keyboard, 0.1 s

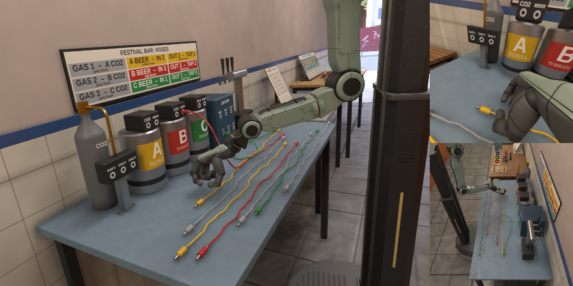R -77 464 940, -24 90 -36, -85 -2 52, 9, tips 22 37 129, 24 76 131, 8 53 89, -13 48 80. Base. Camera 1309, -3 31 95, 100 9 0

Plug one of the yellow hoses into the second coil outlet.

> f1 x1
